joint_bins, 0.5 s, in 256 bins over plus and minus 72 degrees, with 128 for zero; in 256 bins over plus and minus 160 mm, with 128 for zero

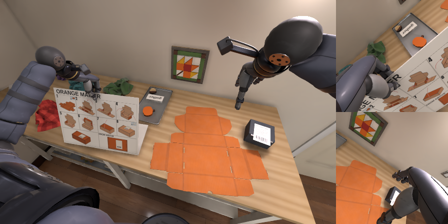R joints 93 28 -71 109 -118 100 -106, 529 -58 380, 0 0 -100, 100 0 0, 96, tips 15 -12 123, 21 106 124, 4 106 125, -13 107 122, -28 104 102. L joints 4 65 20 104 65 -92 9, 445 512 253, -18 -2 -98, -98 -8 18, 0, tips 16 -41 123, 21 -53 125, 4 -52 124, -13 -51 122, -28 -54 109. Torso joints 772. Base. Camera 125 30 663, 63 25 -73, 37 -93 0

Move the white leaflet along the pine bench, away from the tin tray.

128 128 128 128 128 128 128 255 128 128 128 128 128 128 128 128 128 128 128 128 128 128 128 123 128 140 134 131 120 129 0 128 128 128 128 128 128 128 127 129 128 128 128 129 129 128 128 128 128 128
